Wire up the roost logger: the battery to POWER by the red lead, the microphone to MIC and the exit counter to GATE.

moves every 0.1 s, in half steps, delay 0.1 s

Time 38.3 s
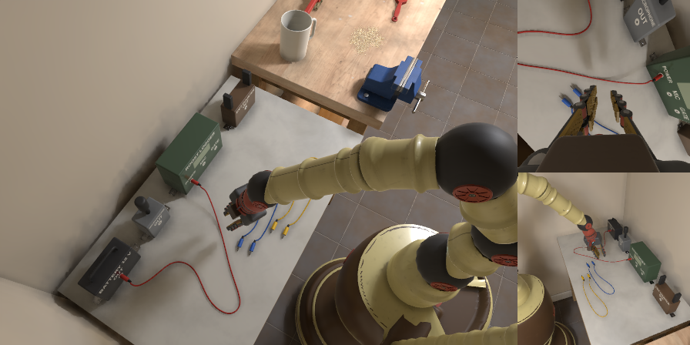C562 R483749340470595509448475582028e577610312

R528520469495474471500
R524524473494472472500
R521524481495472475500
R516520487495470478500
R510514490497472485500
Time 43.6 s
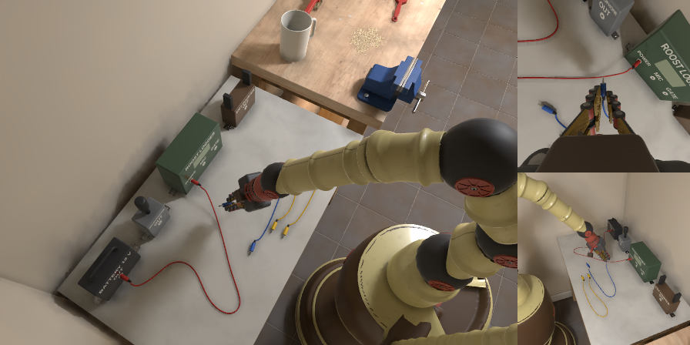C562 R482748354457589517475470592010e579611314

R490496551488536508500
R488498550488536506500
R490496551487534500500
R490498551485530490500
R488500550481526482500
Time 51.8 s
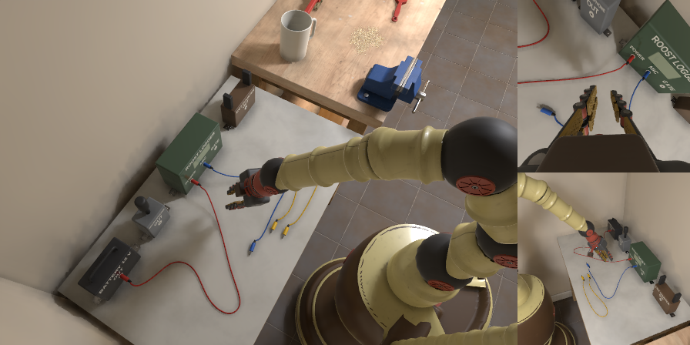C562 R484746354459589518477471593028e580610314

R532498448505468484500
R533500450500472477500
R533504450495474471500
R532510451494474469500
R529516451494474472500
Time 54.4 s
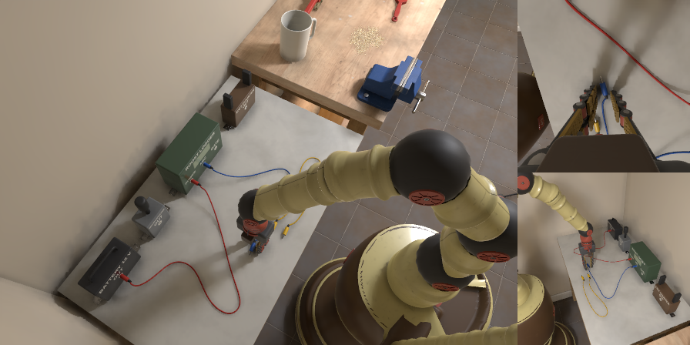C562 R500767329500600500415500553028e564617313

Re486496504
hold
R506504499500502500490
R506502499500500500481
R504502498500500500500
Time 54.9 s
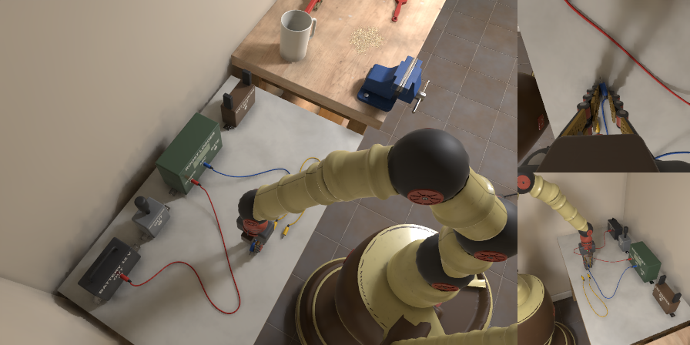C562 R500767329500600500415500553019e563616313

hold
hold
hold
hold
hold
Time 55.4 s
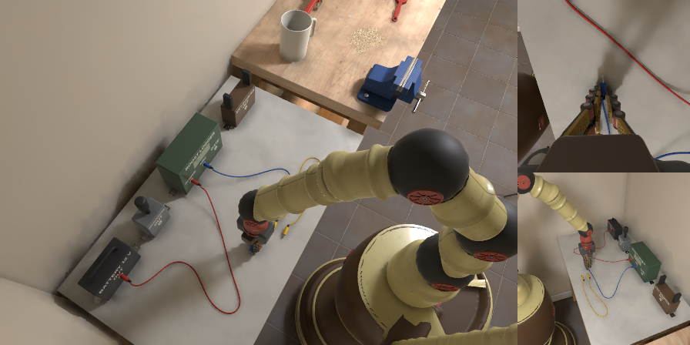C562 R500767329500600500415500553010e563616313

hold
R502494501
R502488501500502500500
R499474502500510503500
R494460501501518506500
R492450501503526513500
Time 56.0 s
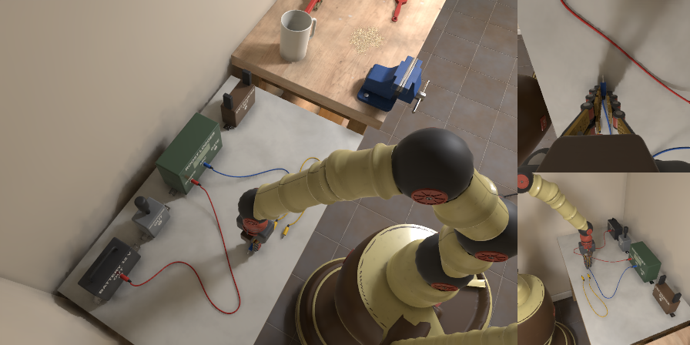C562 R499764329499600500418499557010e565615313

R487446500503532518500
R482448501501532524500
R473452501501528527500
R465458502502526530500
R458464502500524531500
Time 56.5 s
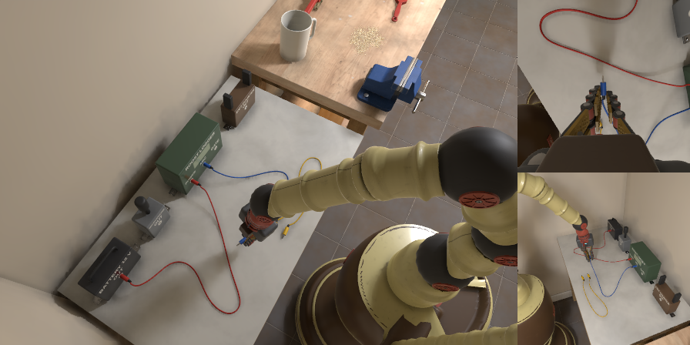C562 R494752329480598505438484576010e577610309

R455474502498524532500
R452482502498524532500
R449488502493526528500
R448492501490530522500
R448496504486532517500
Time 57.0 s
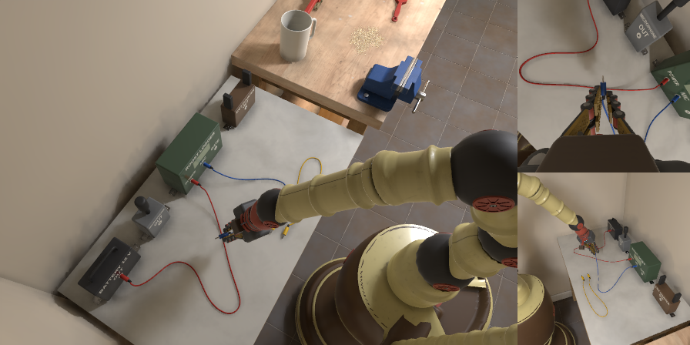C562 R480747330457590509463473589010e581609308

R449498502484534513500
R449496502481534511500
R450496501481534508500
R450496501480534502500
R450496501481532495500
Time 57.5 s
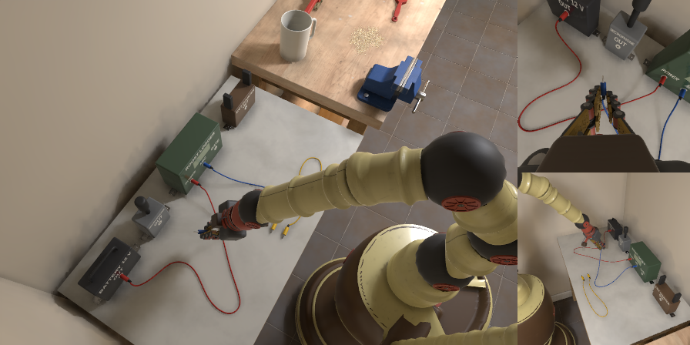C562 R466747330453587510495486599010e572612309

R450496501481528485500
R452498502484526479500
R453502503485524477500
R455506505486524476500
R457510506487524474500
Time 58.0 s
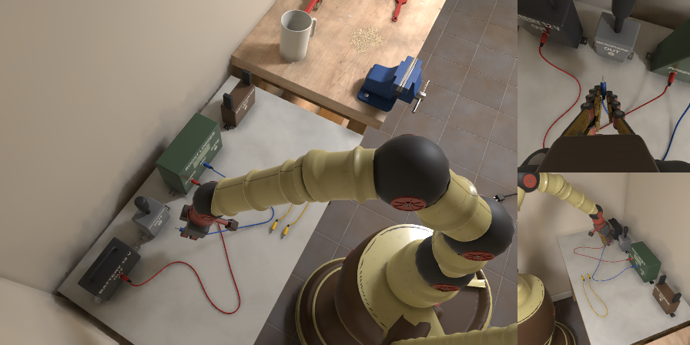C562 R452748331470595506520500598010e557618311

R458516507489524473500
R465526508491526472500
R473530511493526474500
R481528511495524481500
R487520510496522489500
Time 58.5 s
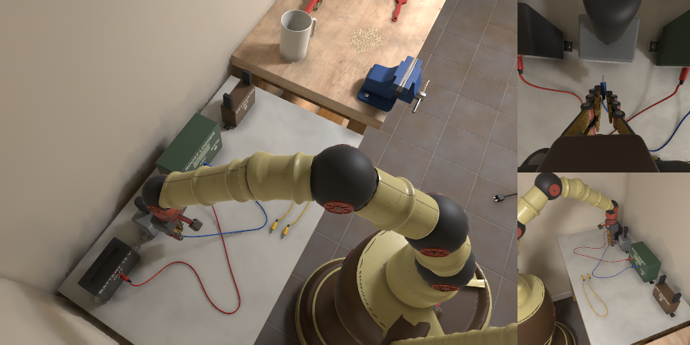C562 R442755333496600501542501591010e536631315

R492510507498514496500
R493500505
R496496502
hold
hold
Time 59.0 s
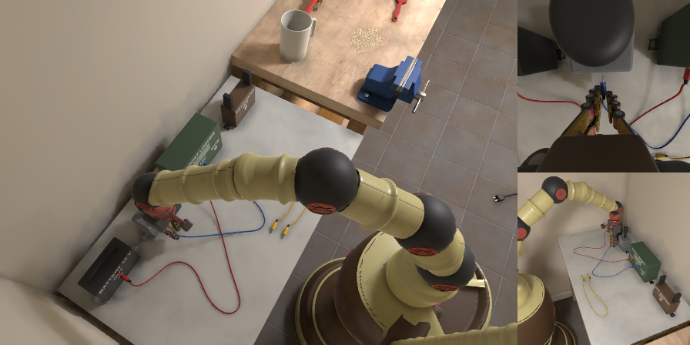C562 R439757334500600500549500587010e530637317

R503498500
hold
hold
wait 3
R497494503498500499500
R493494505
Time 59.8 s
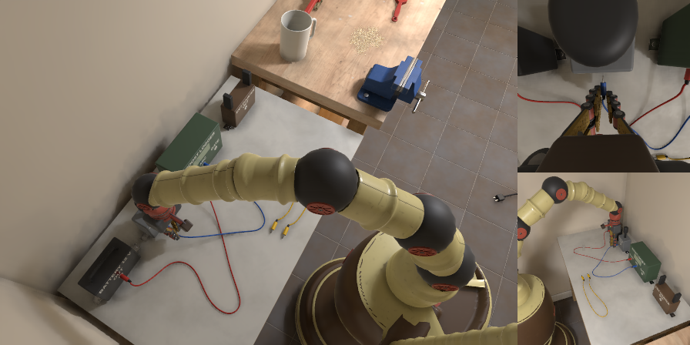C562 R439758334500600500549500587010e530637317

R492494507
R493496505
R496496505
R496496505
R495494503
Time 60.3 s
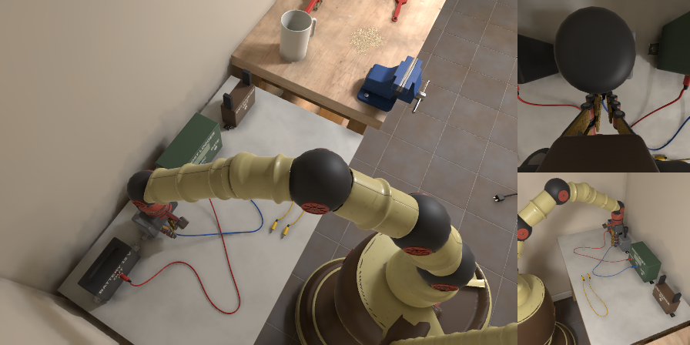C562 R437757336500600499549501587010e529639318

R495494503
hold
hold
hold
R496496505
R492494507
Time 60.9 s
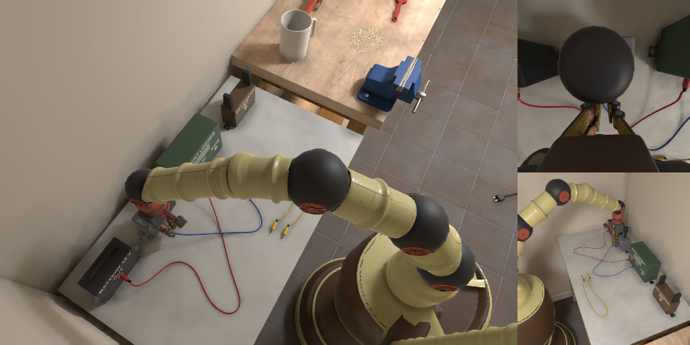C562 R436757336501600499549500587010e528640318

R489494507
R488494508
R486494511502500501500
R483492512
R483492512
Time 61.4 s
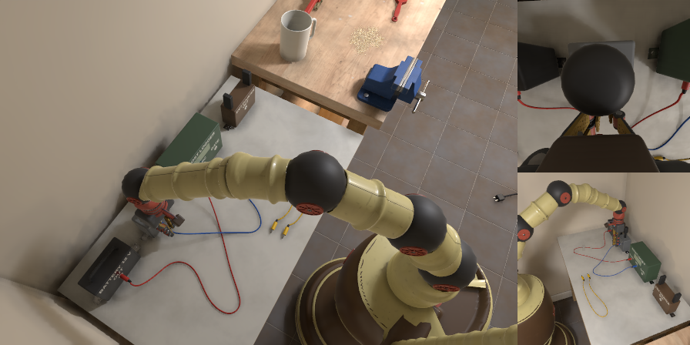C562 R435757337502600499549500587010e526642319

hold
hold
hold
R497490503
R500492503
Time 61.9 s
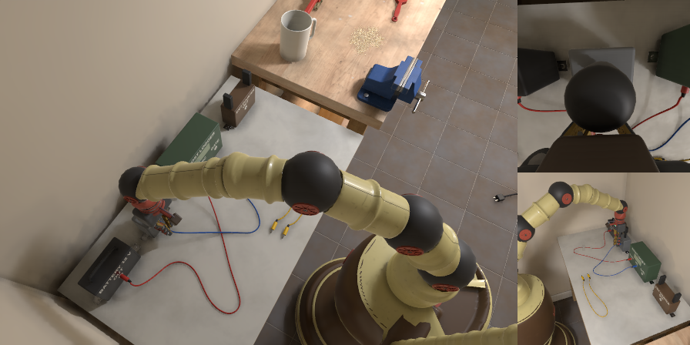C562 R433758338502600499549500587010e525643319

R503492500
R506492499
hold
R506492499
hold
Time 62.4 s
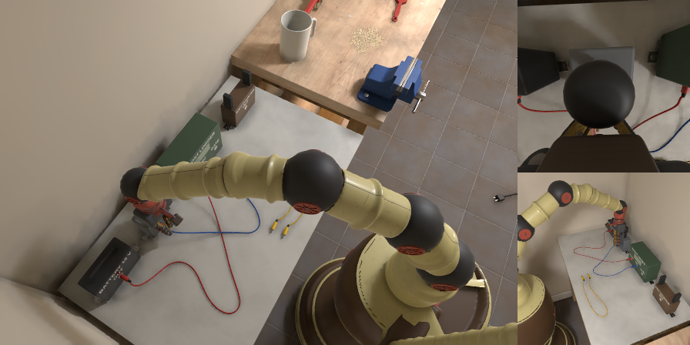C562 R434758338501600499549500587010e526642319

hold
R506492499500500500518
hold
hold
hold
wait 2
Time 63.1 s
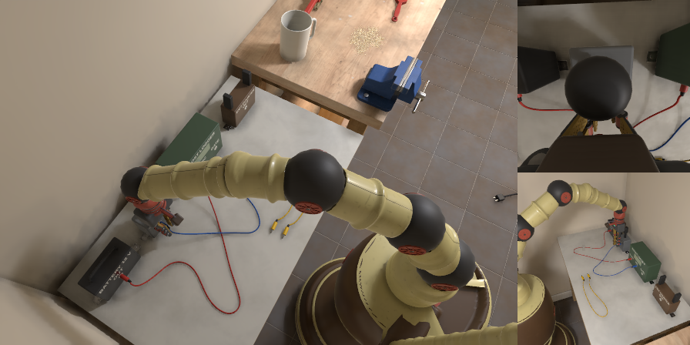C562 R434757338501600499549500587020e526641319

hold
hold
hold
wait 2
R504490498
R507480498500498503500
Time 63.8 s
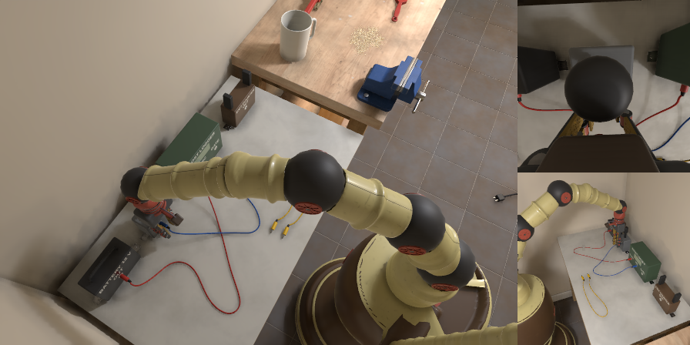C562 R434757338501600499549500587028e526641319

R515464497501490506500
R528454497502482510500
R547456499505478517500
R560464502508476525500
R569476507511474527500
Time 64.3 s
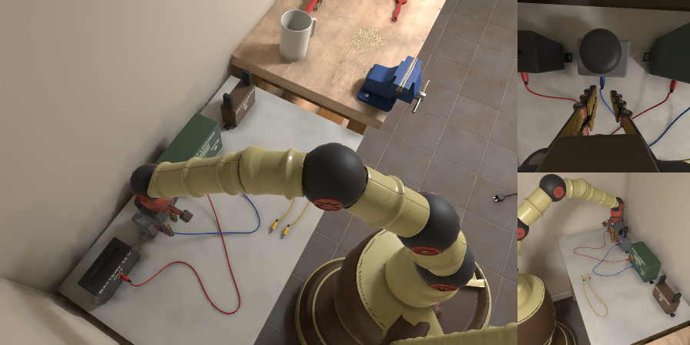C562 R439750337494600501539502592028e536632317

R572484510511476527500
R574492511513476526500
R574494511515476525500
R572496510518474522500
R574496511520472516500
